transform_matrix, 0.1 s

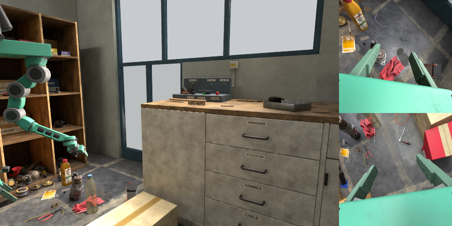R 335 -41 424, -6 57 -82, 100 -2 -9, 104. L -32 490 395, -47 53 -70, 74 67 1, 75. Base. Camera 1614 -223 988, -68 72 -15, 73 68 -1
right matrix: 0.069 0.996 -0.058 0.335 0.822 -0.024 0.569 -0.041 0.565 -0.087 -0.821 0.424; gripper: 0.104
left matrix: -0.474 0.744 -0.471 -0.032 0.521 0.668 0.530 0.490 0.709 0.006 -0.705 0.395; gripper: 0.075
base: 0.000 0.000 0.000

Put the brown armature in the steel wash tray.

right matrix: 0.069 0.996 -0.058 0.335 0.822 -0.023 0.569 -0.041 0.565 -0.087 -0.820 0.424
left matrix: -0.505 0.702 -0.502 -0.067 0.492 0.712 0.501 0.478 0.710 0.006 -0.705 0.346
